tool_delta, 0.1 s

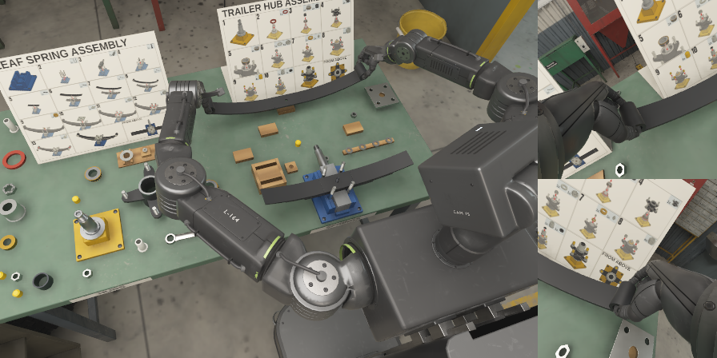R 318 883 880, -25 97 -8, -30 1 95, 17, tips 13 18 104, 14 57 104, 6 38 52, -8 36 47, -18 35 43. L -151 883 732, 25 97 7, 30 0 -95, 16, tips 14 -19 104, 13 -58 105, 6 -38 53, -8 -35 47, -18 -35 43. Base. Camera 988, 3 88 48, 100 -3 0

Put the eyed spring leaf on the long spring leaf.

R507490470500500500484t501518495i501483495m500500500r500499500l500500500 L508510470500500500485t501482496i502516496m500500501r500500500l500500500
